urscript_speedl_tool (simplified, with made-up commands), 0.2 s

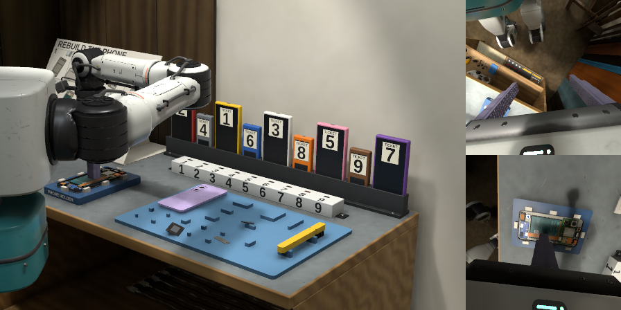R -314 591 1687, 0 100 0, 62 0 79, 0. L -620 459 1490, 0 100 0, -100 0 -3, 128. Camera 639, 0 31 95, 100 -1 0

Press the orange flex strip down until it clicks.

right: speedl(in_tool([-0.001, 0.001, 0.035, 0.00, 0.00, 0.00]), a=5)
right: rq_move(255)
left: speedl(in_tool([0.000, 0.000, 0.000, 0.00, 0.00, 0.00]), a=5)
left: rq_move(0)
